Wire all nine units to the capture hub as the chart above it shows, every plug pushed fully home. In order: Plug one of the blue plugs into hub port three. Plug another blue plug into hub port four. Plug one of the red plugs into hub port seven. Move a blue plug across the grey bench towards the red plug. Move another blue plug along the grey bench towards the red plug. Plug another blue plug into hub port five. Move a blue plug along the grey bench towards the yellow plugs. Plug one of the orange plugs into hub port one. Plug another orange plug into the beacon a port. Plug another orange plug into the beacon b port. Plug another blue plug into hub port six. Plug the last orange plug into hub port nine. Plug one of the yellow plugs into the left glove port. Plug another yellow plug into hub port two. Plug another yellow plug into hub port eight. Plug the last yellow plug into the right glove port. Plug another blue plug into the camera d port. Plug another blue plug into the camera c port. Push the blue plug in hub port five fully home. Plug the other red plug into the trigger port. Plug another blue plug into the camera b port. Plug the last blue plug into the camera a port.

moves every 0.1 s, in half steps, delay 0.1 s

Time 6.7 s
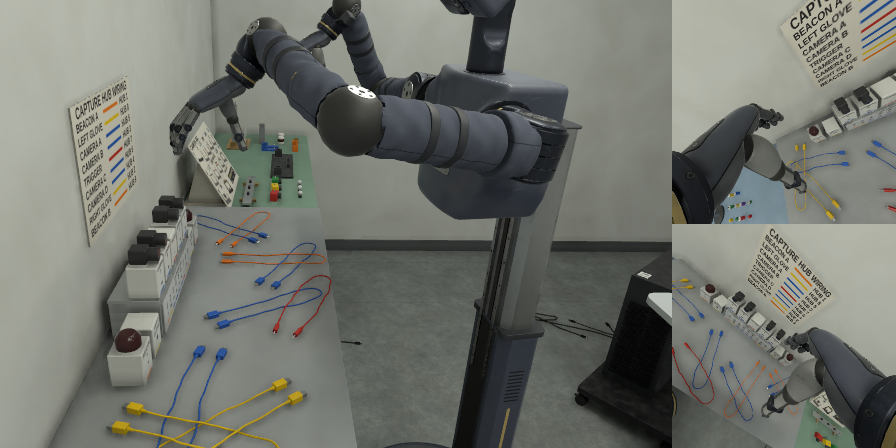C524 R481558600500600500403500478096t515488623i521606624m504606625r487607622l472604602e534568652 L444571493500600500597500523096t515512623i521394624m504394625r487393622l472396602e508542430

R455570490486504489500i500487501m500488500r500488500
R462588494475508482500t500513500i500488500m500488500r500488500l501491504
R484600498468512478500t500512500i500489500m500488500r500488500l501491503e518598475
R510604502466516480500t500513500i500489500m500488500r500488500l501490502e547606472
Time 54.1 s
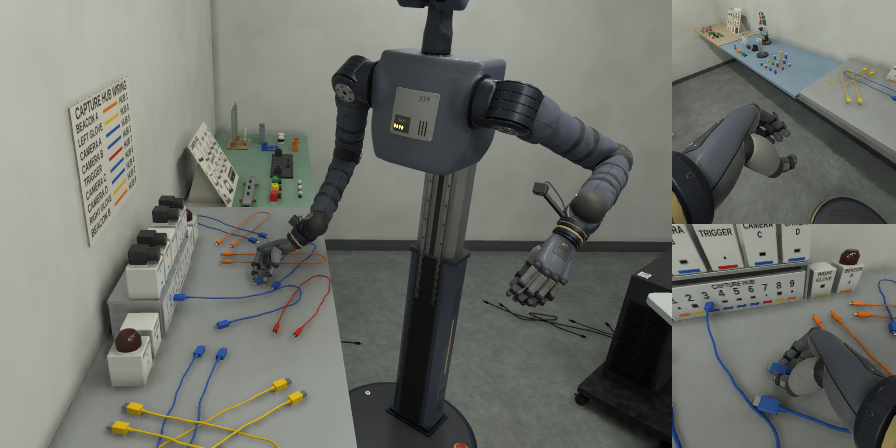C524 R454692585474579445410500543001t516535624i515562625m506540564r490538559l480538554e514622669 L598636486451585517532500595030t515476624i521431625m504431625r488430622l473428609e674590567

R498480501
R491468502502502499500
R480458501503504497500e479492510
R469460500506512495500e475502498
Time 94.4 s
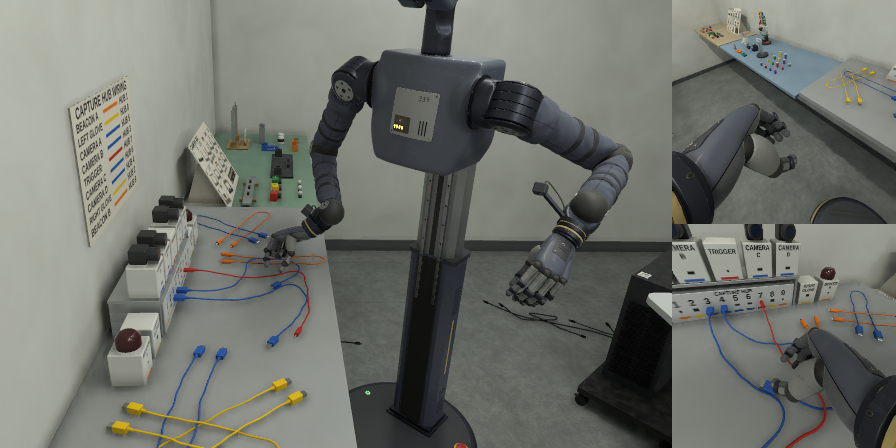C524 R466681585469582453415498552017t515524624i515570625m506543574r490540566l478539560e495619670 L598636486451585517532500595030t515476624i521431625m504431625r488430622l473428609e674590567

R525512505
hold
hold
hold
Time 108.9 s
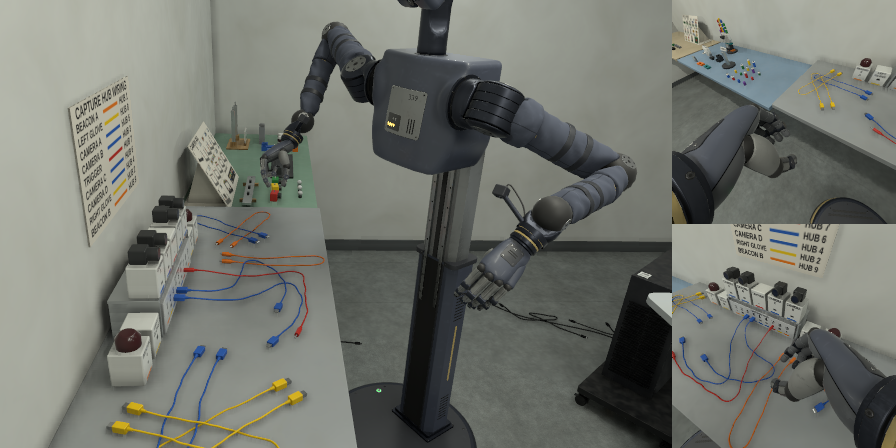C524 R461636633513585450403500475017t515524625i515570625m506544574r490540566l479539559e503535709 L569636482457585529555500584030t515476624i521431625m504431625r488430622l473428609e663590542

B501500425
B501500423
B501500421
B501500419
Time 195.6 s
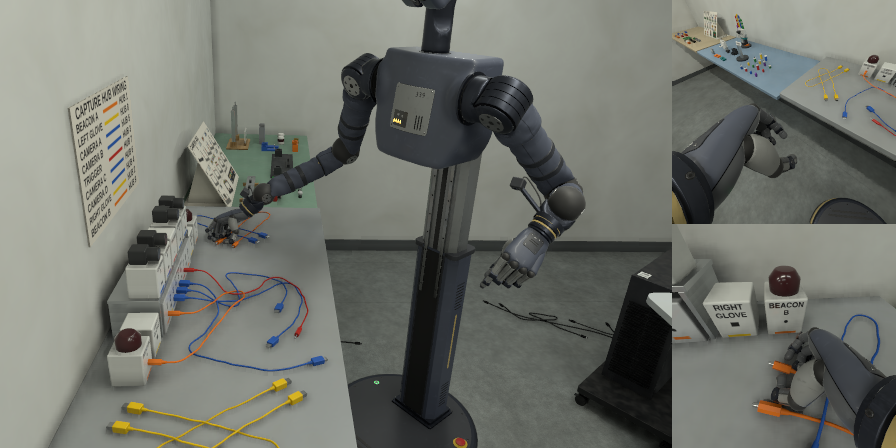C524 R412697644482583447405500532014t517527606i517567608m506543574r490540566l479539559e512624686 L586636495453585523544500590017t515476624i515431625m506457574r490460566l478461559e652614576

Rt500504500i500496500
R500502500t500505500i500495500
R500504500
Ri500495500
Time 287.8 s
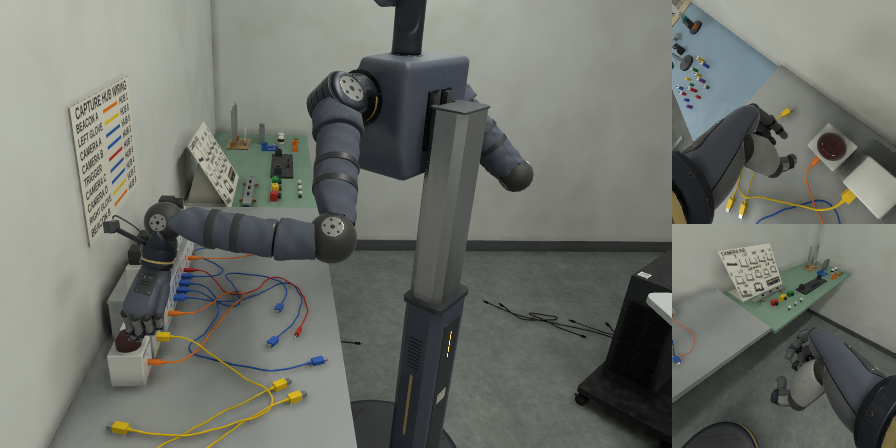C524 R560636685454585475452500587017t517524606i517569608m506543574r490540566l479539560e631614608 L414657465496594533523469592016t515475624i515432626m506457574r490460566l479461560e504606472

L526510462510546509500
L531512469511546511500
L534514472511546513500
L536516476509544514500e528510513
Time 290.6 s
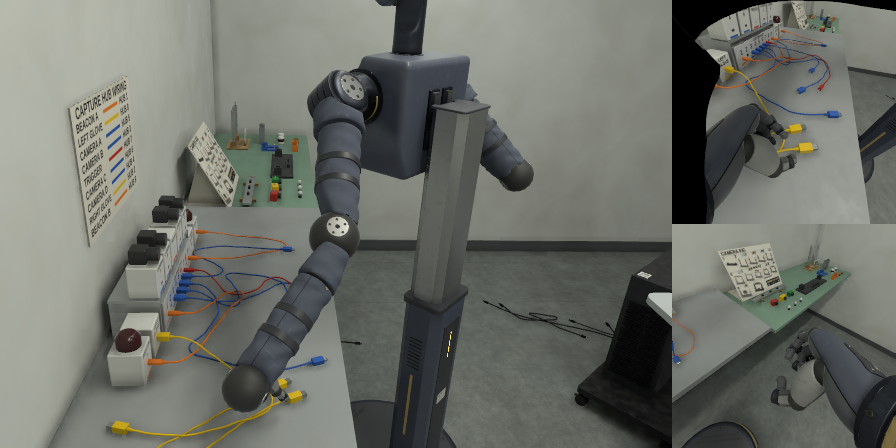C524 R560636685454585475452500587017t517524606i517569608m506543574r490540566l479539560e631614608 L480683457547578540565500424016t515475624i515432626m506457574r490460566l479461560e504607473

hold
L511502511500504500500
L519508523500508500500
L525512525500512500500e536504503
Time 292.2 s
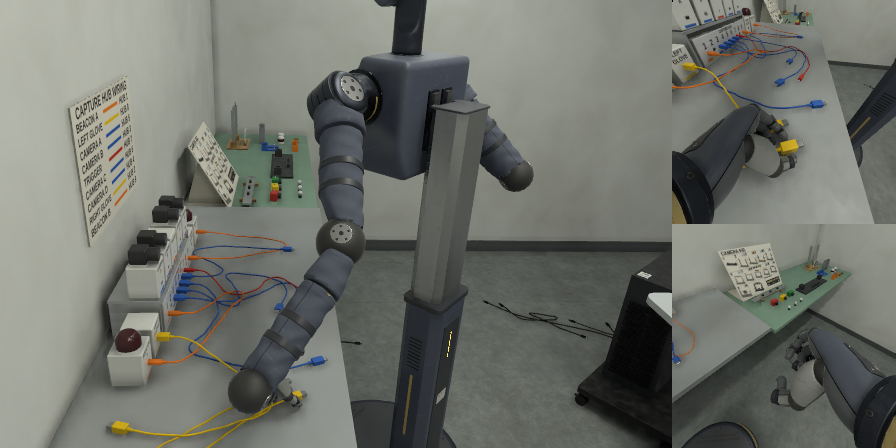C524 R560636685454585475452500587017t517524606i517569608m506543574r490540566l479539560e631614608 L487692464553579532551500414015t516475624i515432626m506457574r490460566l479461560e508611477

Lt499495500i500506500
hold
Li500507499
Lt499495500i500508499
Li500507500
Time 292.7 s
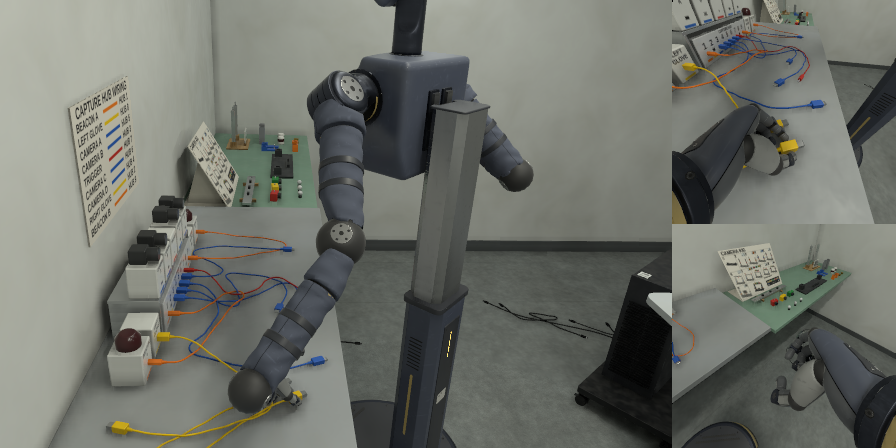C524 R560636685454585475452500587017t517524606i517569608m506543574r490540566l479539560e631614608 L487692464553579532551500414009t516471624i515438626m506457574r490460566l479461560e508611477

Lt499495500
L501504502500500500500t499492498i501507498
Lt501476491i504522490m500500498r500500498l500500498
Lt503462481i507534479m500500497r500500497l501500497
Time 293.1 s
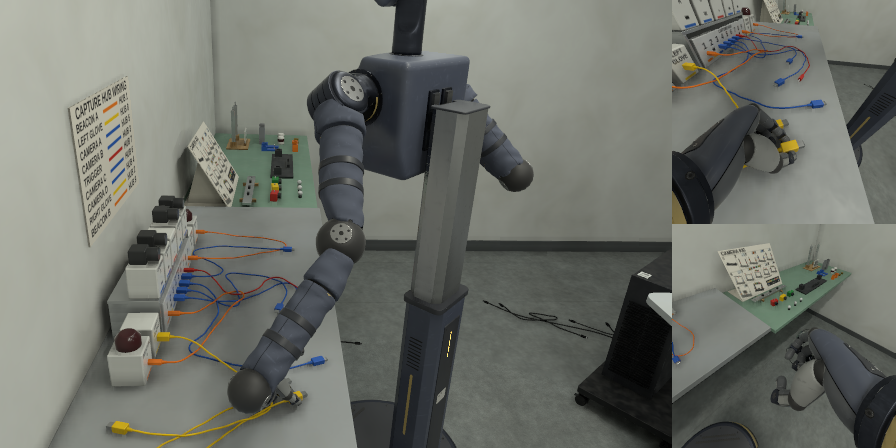C524 R560636685454585475452500587017t517524606i517569608m506543574r490540566l479539560e631614608 L487692464553579531551500414005t516470625i516442626m506457574r490460566l479461560e508611477

Lt504459478i508537476m500500497
Lt504458478i508538476m500500497r500500497l501499497
Lm500500497r500500497
Lm500500497l500500498
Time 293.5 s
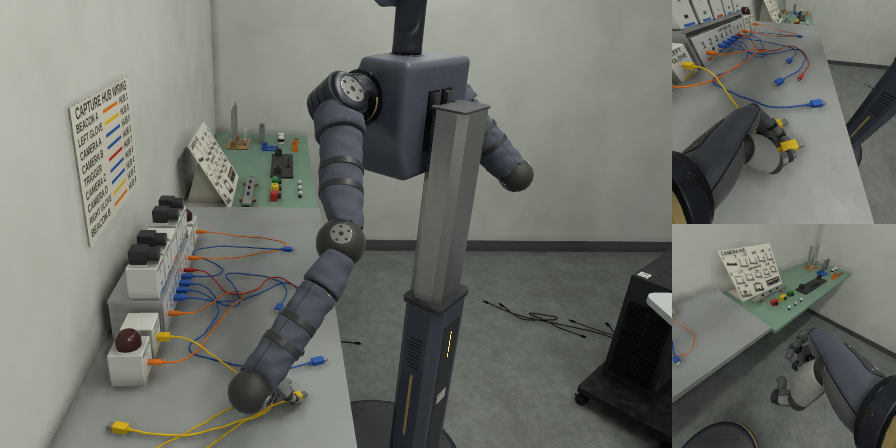C524 R560636685454585475452500587017t517524606i517569608m506543574r490540566l479539560e631614608 L487693464553579531551500414003t517467624i516443625m506457570r490460562l479460556e507611477

Lt504459478m500500497r500500497l500500498
hold
Lm500500497r500499497l500499498
hold
Lm500500497l500499498
Lm500499498r499499498
Li508538476m499503499r500503501l502503502
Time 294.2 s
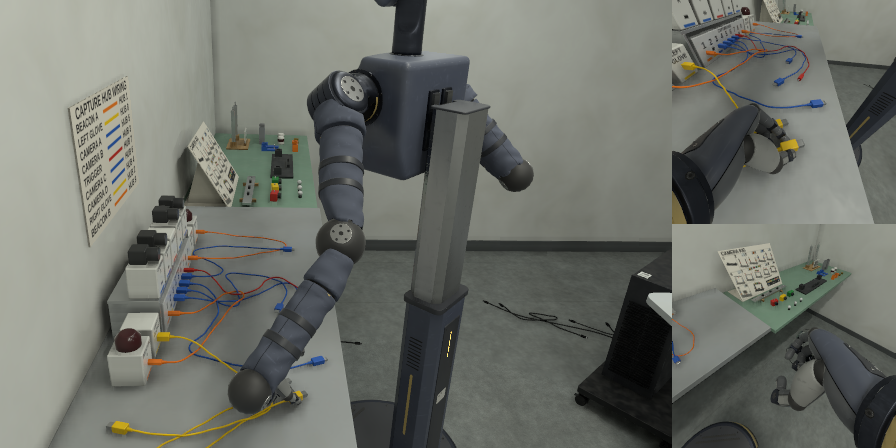C524 R560636685454585475452500587017t517524606i517569608m506543574r490540566l479539560e631614608 L487693464553579531551500414003t517467624i516443625m507456564r490459557l479459552e507611477

hold
hold
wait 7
L500498500
L500492500
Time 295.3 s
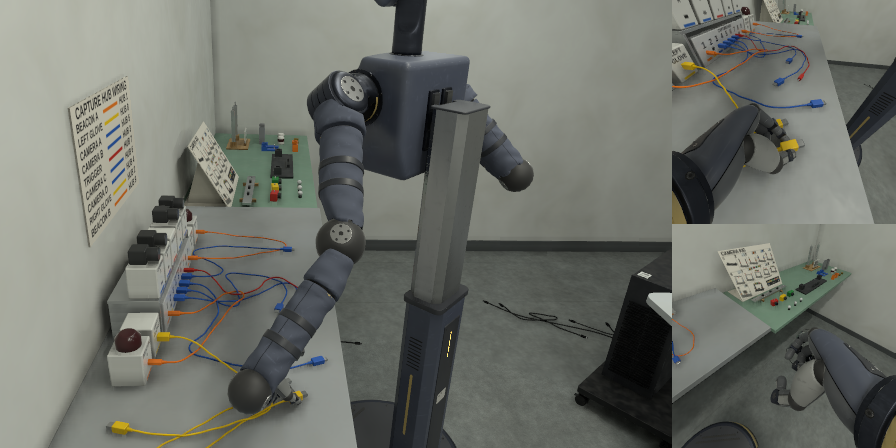C524 R560636685454585475452500587017t517524606i517569608m506543574r490540566l479539560e631614608 L487693464553579531551500414001t517467624i516443625m506459564r491462559l480462554e507611477

L500486500
L499478503
L493464509
L488454513500498500500
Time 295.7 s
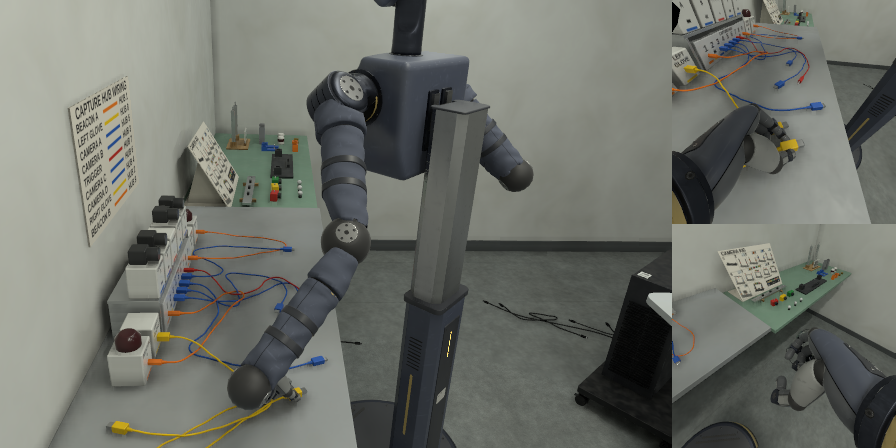C524 R560636685454585475452500587017t517524606i517569608m506543574r490540566l479539560e631614608 L486690465553579531551500414001t516467624i516442625m506459564r491462559l480462554e511610476

L484456515495484498500
L482466515489470494500
L482470515486462492500
L483470517485458493500
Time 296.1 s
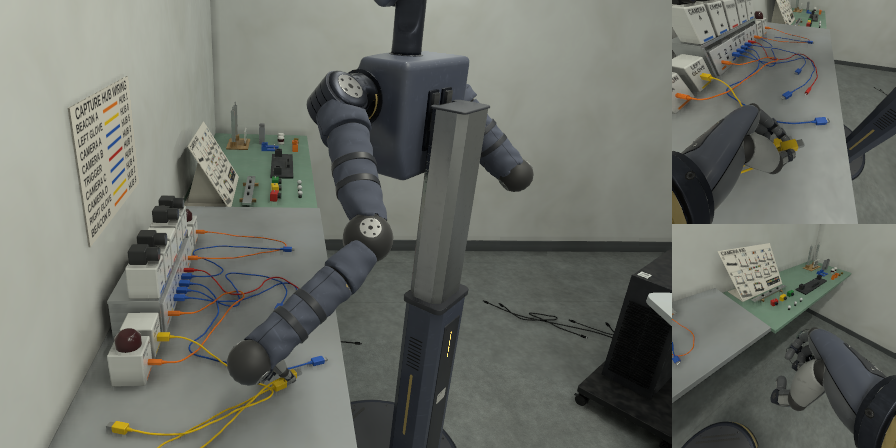C524 R560636685454585475452500587017t517524606i517569608m506543574r490540566l479539560e631614608 L483681468551579534560495420001t516467624i516442625m506459564r491462559l480462554e522607476

L484472519485458493500
L484474519486458491500
L481474518488458490500
L479476519488458490500
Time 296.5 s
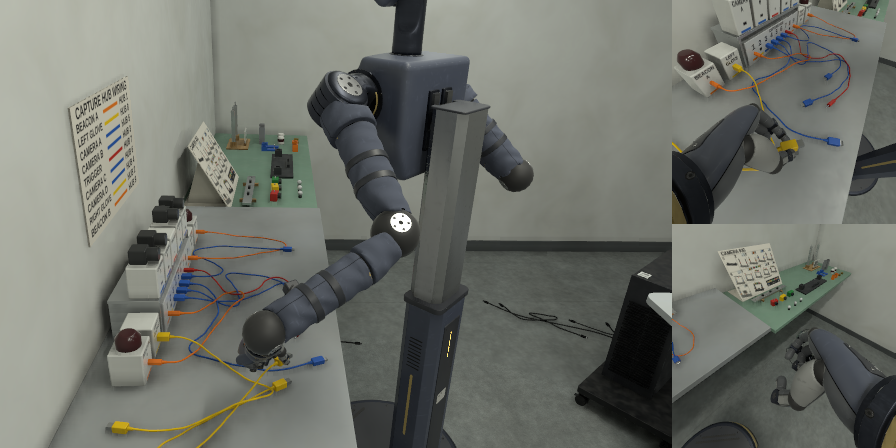C524 R560636685454585475452500587017t517524606i517569608m506543574r490540566l479539560e631614608 L479674472544581539581482445001t516467624i516442625m506459564r491462559l480462554e535606481

L480476521486456491500
L480476521486456491500
L481476522487458488500
L480478525489458487500
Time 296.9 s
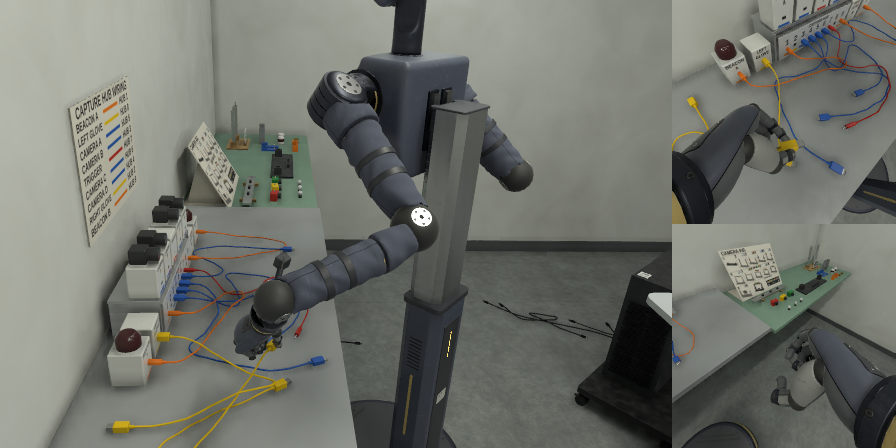C524 R560636685454585475452500587017t517524606i517569608m506543574r490540566l479539560e631614608 L474669476537582544593471477001t516467624i516442625m506459564r491462559l480462554e544605486

L478480526489458489500
L475480525489458487500
L476480526489456487500
L475480529491456486500
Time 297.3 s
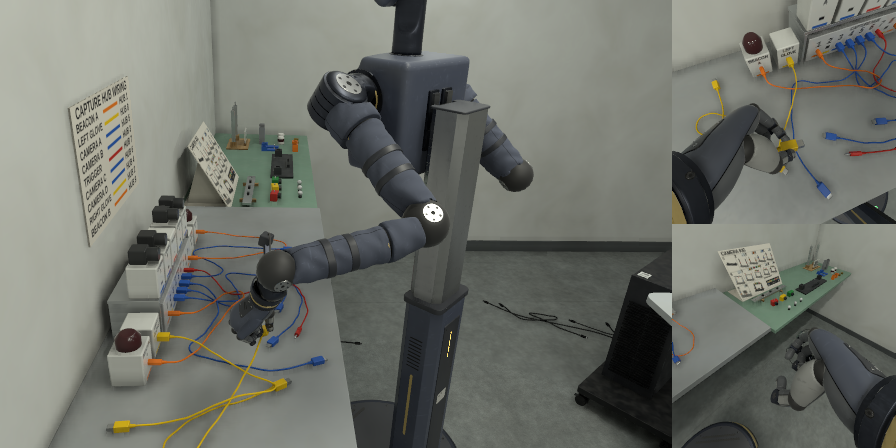C524 R560636685454585475452500587017t517524606i517569608m506543574r490540566l479539560e631614608 L469664482530583547592461510001t516467624i516442625m506459564r491462559l480462554e549604490

L473482530491458486500
L471484530491458486500
L472484534491456486500
L471486535491458486500e476532516
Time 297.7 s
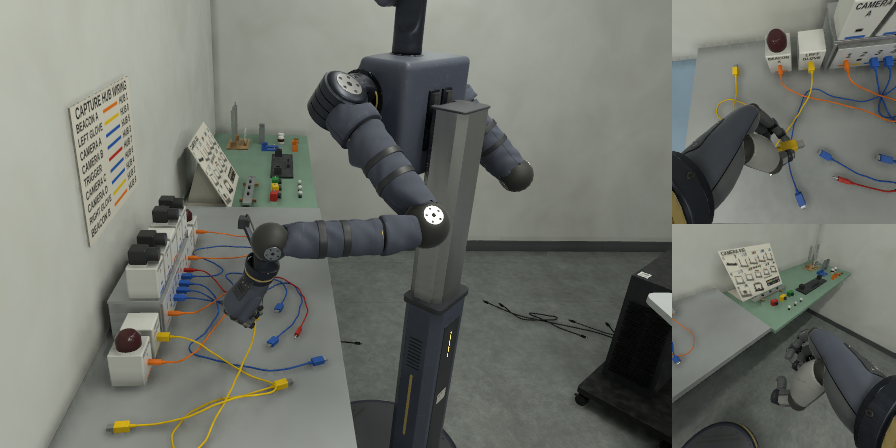C524 R560636685454585475452500587017t517524606i517569608m506543574r490540566l479539560e631614608 L463660488523584549579454542001t516467624i516442625m506459564r491462559l480462554e549606492

L467488538491458486500e465540515
L466492541491456488500e456540513
L465494543491456488500
L464496546490456491500e448534503
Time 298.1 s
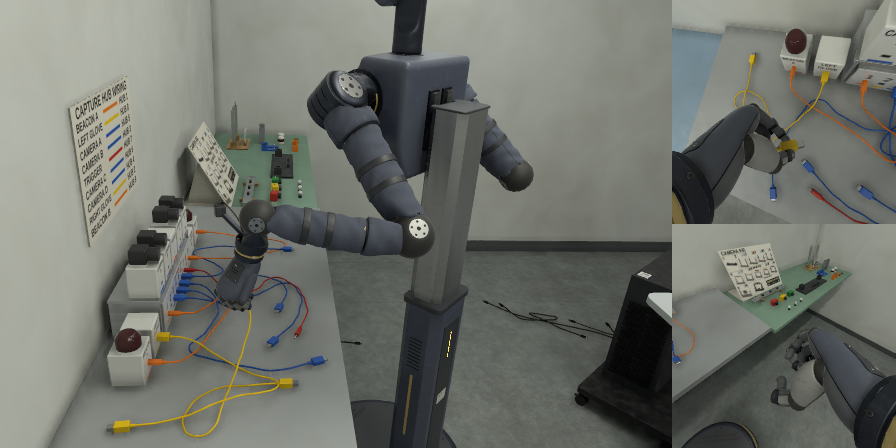C524 R560636685454585475452500587017t517524606i517569608m506543574r490540566l479539560e631614608 L455657497514586549555452568001t515467624i516442625m506459564r491462559l480462554e543614496

L462500547489456494500e446520488
L461504549488458496500e442514482
L461510554485458501500e437516486
L461516556483458506500e441528508
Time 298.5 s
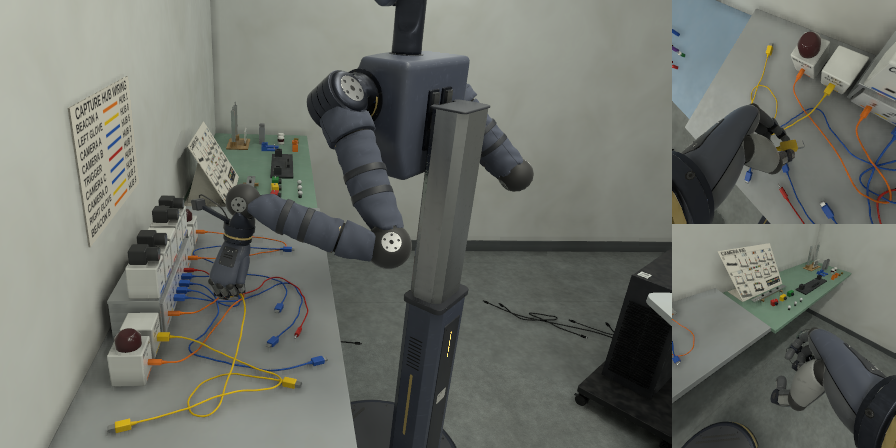C524 R560636685454585475452500587017t517524606i517569608m506543574r490540566l479539560e631614608 L446657507502590544527457586001t515467624i516442625m506459564r491462559l480462554e531620494

L461520556482460513500e448534526
L463526555479464519500e454528524
L466532551479470523500e466524530
L468534546477476528500e480526544
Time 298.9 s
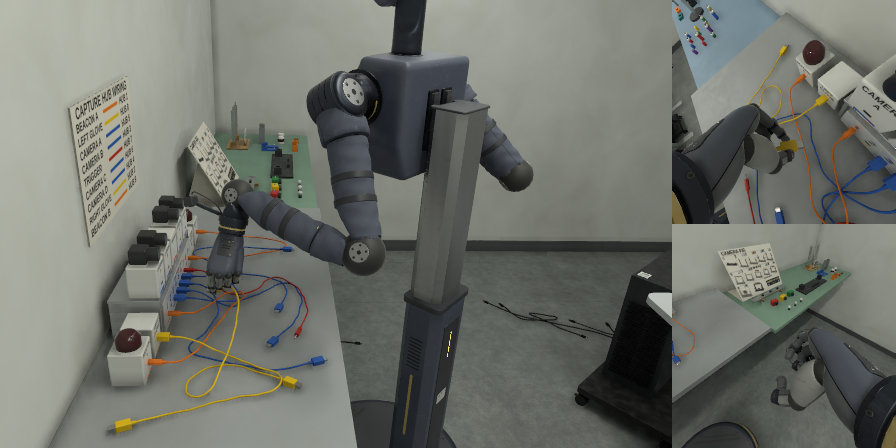C524 R560636685454585475452500587017t517524606i517569608m506543574r490540566l479539560e631614608 L437662519482594529503471596001t514467624i516442625m506459564r491462559l480462554e519626498

L470538544476482533500e485522540
L472540543476486537500e478514521
L474542538476490539500e479512519
L474544533478494536500e486516531
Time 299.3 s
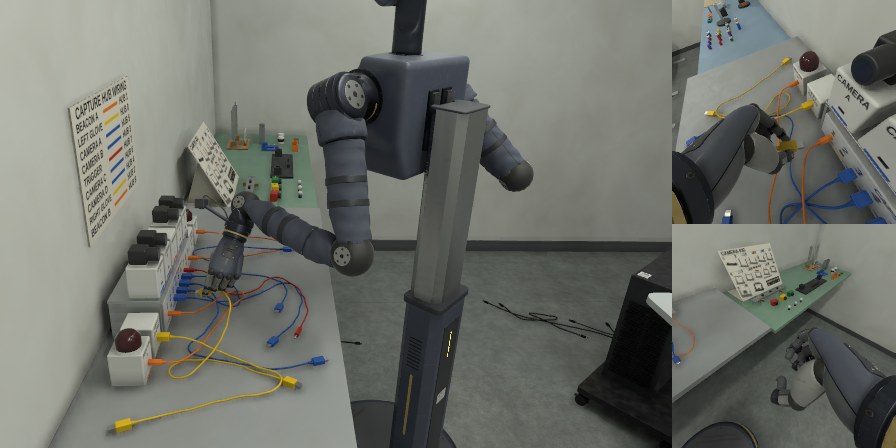C524 R560636685454585475452500587017t517524606i517569608m506543574r490540566l479539560e631614608 L429671528457590507492489599001t514467624i517442625m506459564r491462559l480462554e514631505

L469548531484496525500e480516538
L463550527492498514500
L462544519498500505500
L467532508
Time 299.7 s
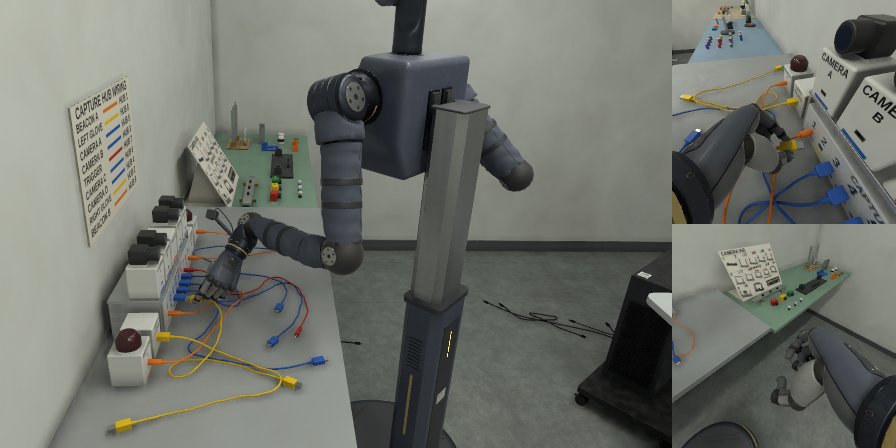C524 R560636685454585475452500587017t517524606i517569608m506543574r490540566l479539560e631614608 L421681534439579494490500600001t513467624i517442625m506459564r491462559l480462554e509634513

L482516503
L496504500
hold
hold
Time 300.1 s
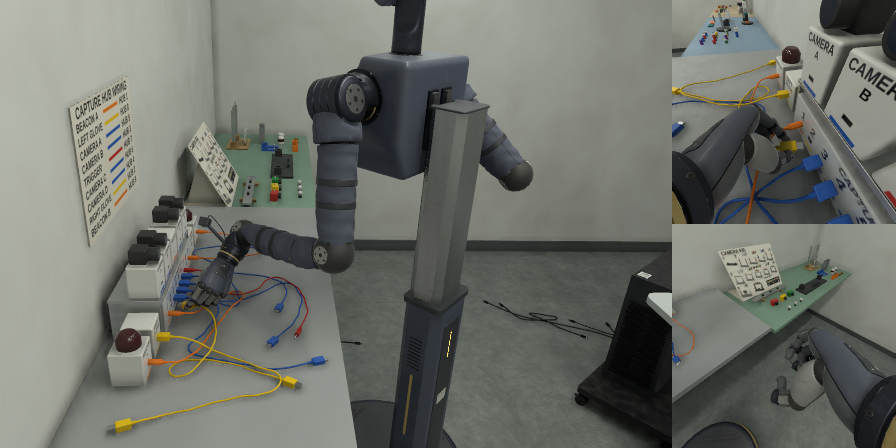C524 R560636685454585475452500587017t517524606i517569608m506543574r490540566l479539560e631614608 L416685536439579494490500600001t512466624i517442625m506459564r491462559l480462554e505635516

hold
hold
L496500500504492500500
L493498498509486501500
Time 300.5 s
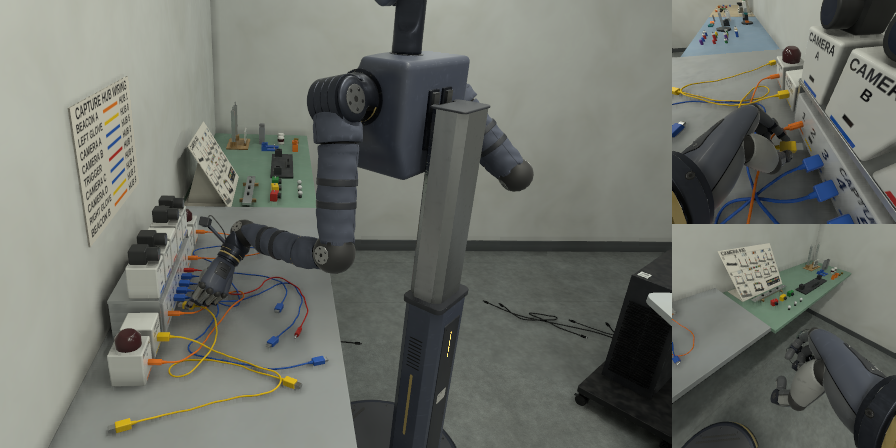C524 R560636685454585475452500587017t517524606i517569608m506543574r490540566l479539560e631614608 L417685536439579494490500600001t511466623i517442625m506459564r491462559l480462554e505635515

L491498499510484498500
L492500501512482498500
L491500499512482498500
L493498498510484498500
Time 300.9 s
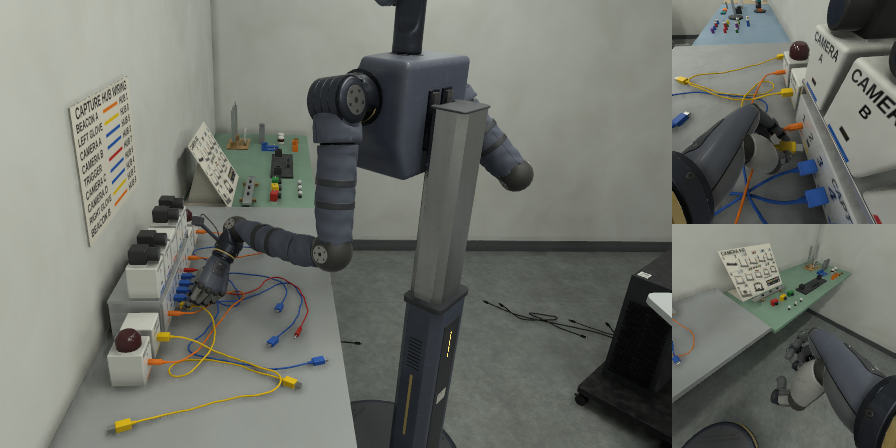C524 R560636685454585475452500587017t517524606i517569608m506543574r490540566l479539560e631614608 L415685535440580493478492597000t509466623i517442625m506459564r491462559l480462554e504637520

L493498498506490500500
L493498498
L494500500
L492500501
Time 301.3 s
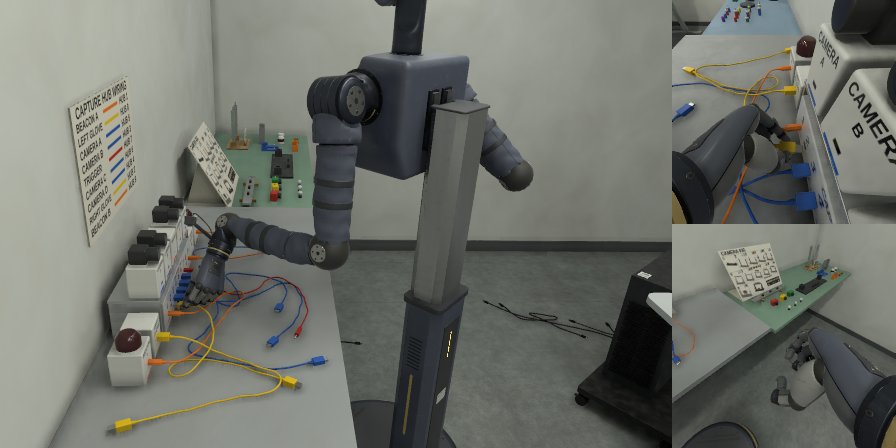C524 R560636685454585475452500587017t517524606i517569608m506543574r490540566l479539560e631614608 L413685535441581493471487595000t508466623i517442625m506459564r491462559l480462554e502637523

L490500502500496500500
L489500504500492500500
hold
hold
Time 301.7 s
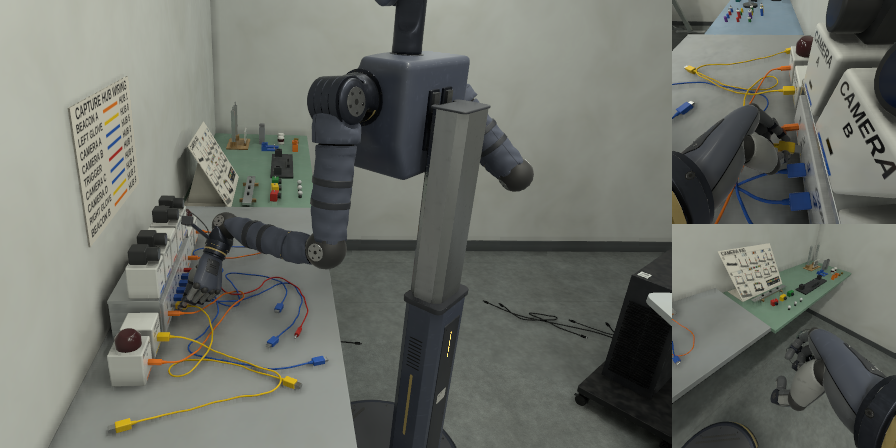C524 R560636685454585475452500587017t517524606i517569608m506543574r490540566l479539560e631614608 L412685535442581491468488594000t507465623i517442625m506459564r491462559l480462554e500637525

hold
L494500500
Le495500491
L500500500500506500500
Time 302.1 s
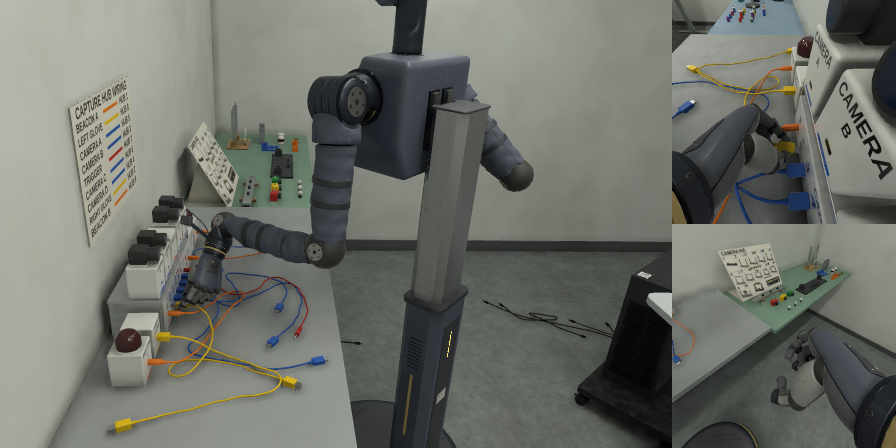C524 R560636685454585475451500587017t517524606i517569608m506543574r490540566l479539560e631614608 L412685535442581490467488594000t506465622i517442625m506459564r491462559l480462554e500638525

L508500499500508500500
L513502499
L513500499500502500500
L509498501
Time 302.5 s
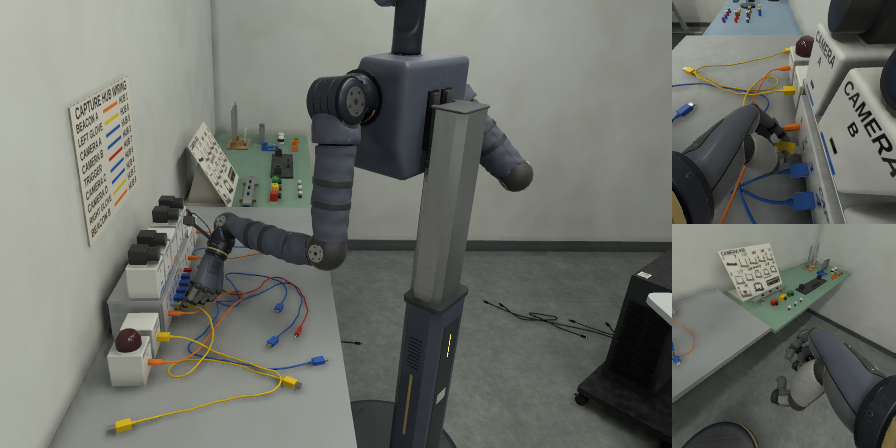C524 R560636685454585475452500587017t517524606i517569608m506543574r490540566l479539560e631614608 L413685535442581492470488595000t506465622i517442625m506459564r491462559l480462554e501637522

L504500500
hold
hold
hold
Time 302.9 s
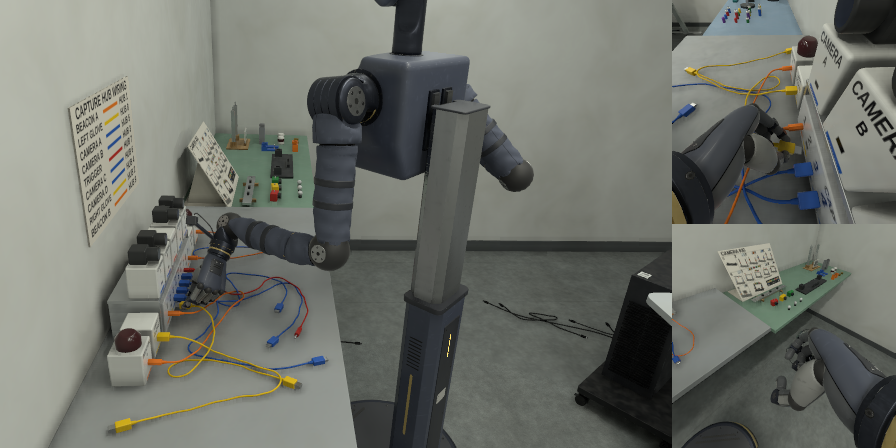C524 R560636685454585475452500587017t517524606i517569608m506543574r490540566l479539560e631614608 L414685535442581493471488595000t506465622i517442625m506459564r491462559l480462554e502637522

hold
L499500498507496502500
L498500494514490503500
L497500493516488502500
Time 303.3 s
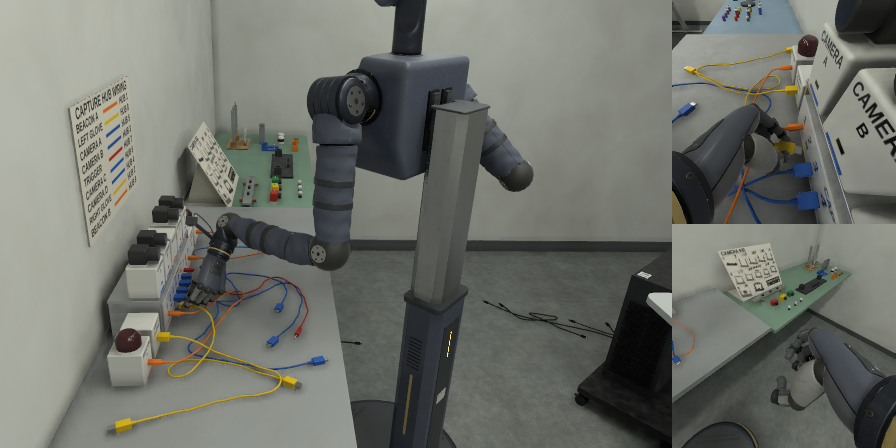C524 R560636685454585475452500587017t517524606i517569608m506543574r490540566l479539560e631614608 L414685535441581494470486594000t506465622i517442625m506459564r491462559l480462554e503637522

L498500494518490502500
L498500494518490502500
L498500494516490502500
L497500497509494501500
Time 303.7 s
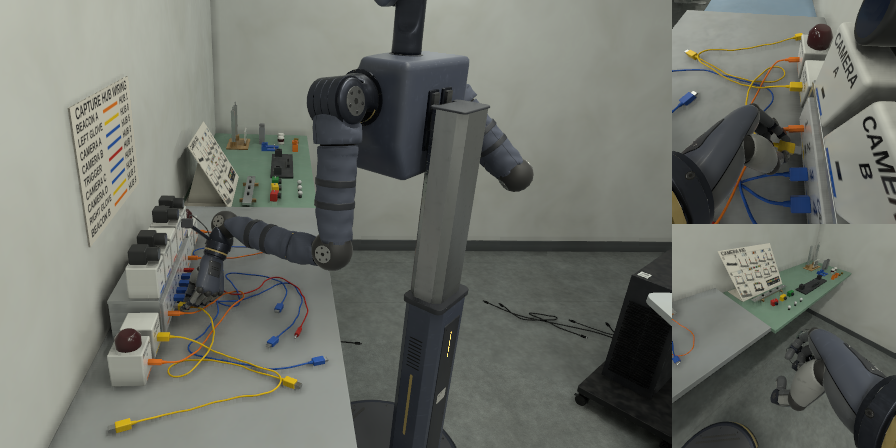C524 R560636685454585475452500587017t517524606i517569608m506543574r490540566l479539560e631614608 L413685534440580499462473589000t506465622i517442625m506459564r491462559l480462554e504637523

L493500498
L491500499500498500500
L491500499
L490500502500496500500
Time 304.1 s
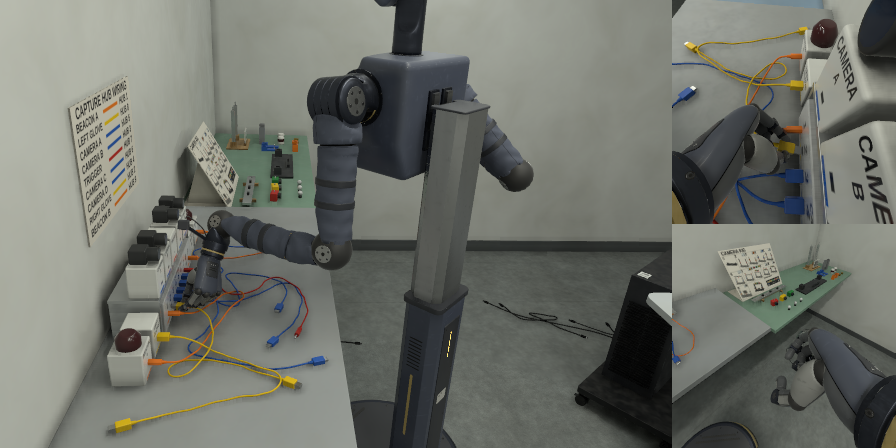C524 R560636685454585475452500587017t517524606i517569608m506543574r490540566l479539560e631614608 L412685533440580500460469586000t506465622i517442625m506459564r491462559l480462554e504638524

L491498504500492500500
L491500504
hold
hold
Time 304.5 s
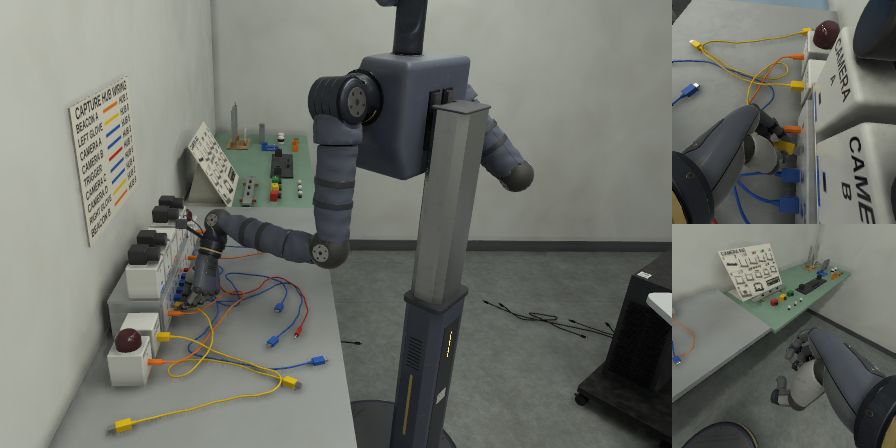C524 R560636685454585475452500587017t517524606i517569608m506543574r490540566l479539560e631614608 L411685533440580498456469584000t504463622i517442625m506459564r491462559l480462554e502638526

L492502507500490500500
L492502512500482500500
L488502513500484500500e480502520
L486502509501492502500
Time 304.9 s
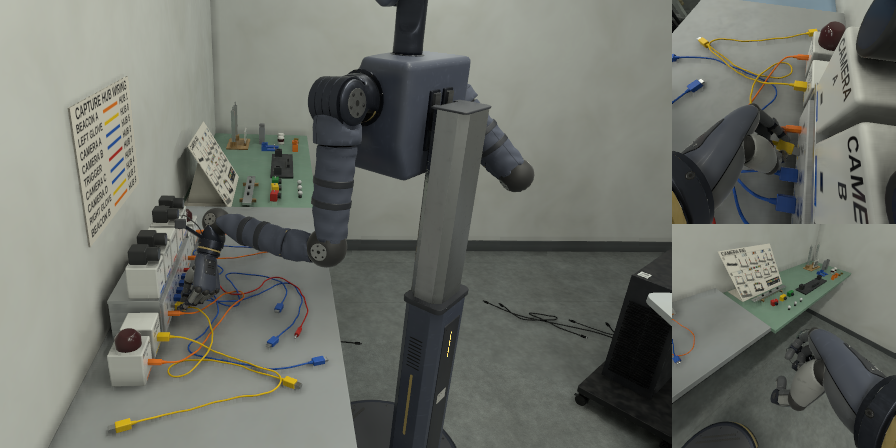C524 R560636685454585475452500587017t517524606i517569608m506543574r490540566l479539560e631614608 L411685534441580494450469581000t503462621i517442625m506459564r491462559l480462554e500638529

L485500506
L487500505501500502500
hold
hold
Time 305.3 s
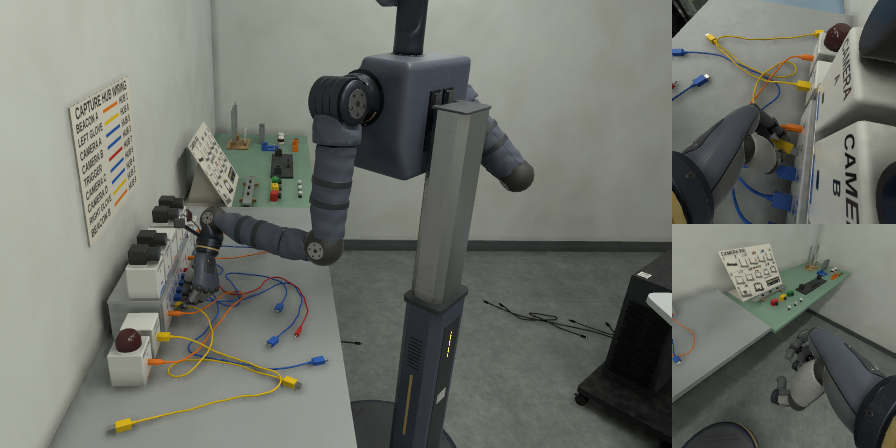C524 R561636685454585475452500587017t517524606i517569608m506543574r490540566l479539560e631614608 L411685534441580491447469579000t502460620i517442625m506459564r491462559l480462554e498638530

L491502505
L496502506503502501500
L494500507507502502500
L493500505508500503500
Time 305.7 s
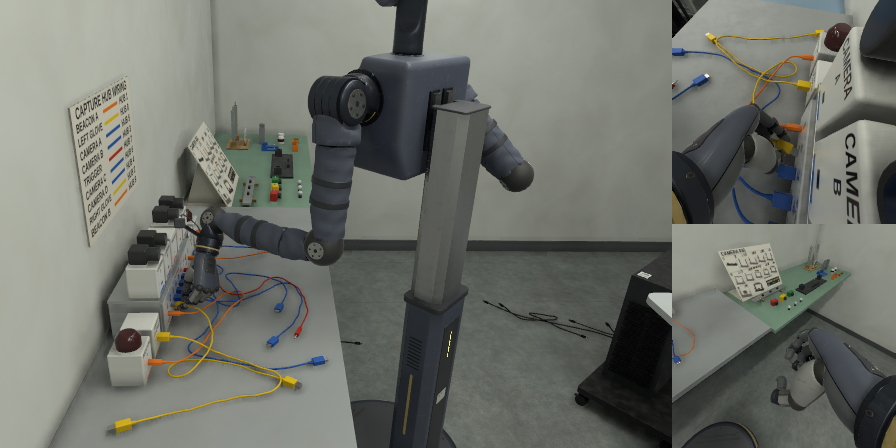C524 R560636685454585475452500587017t517524606i517569608m506543574r490540566l479539560e631614608 L411685535441580491447469579000t501460620i518442625m506459564r491462559l480462554e499638530

L491500504496500501500
L491502504486500497500
L491502505493500498500
L490500506504498500500
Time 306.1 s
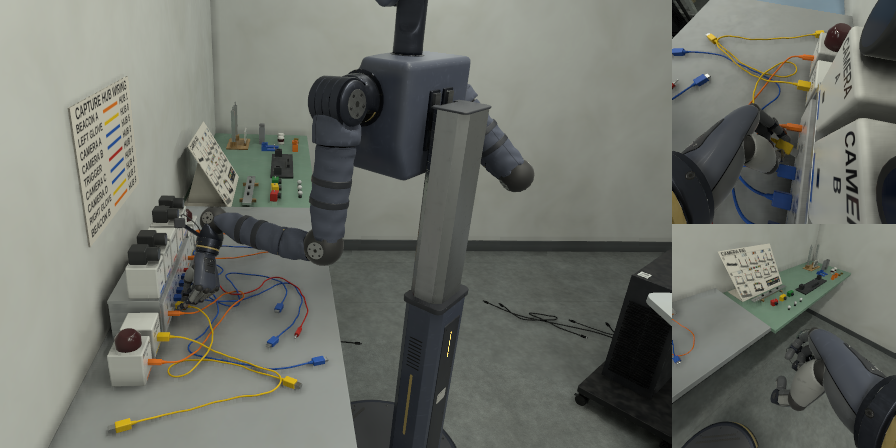C524 R560636685454585475452500587017t517524606i517569608m506543574r490540566l479539560e631614608 L411685535441580489446471579000t501460620i518442625m506459564r491462559l480462554e498638531

L489500504
L489502504503500503500
hold
hold
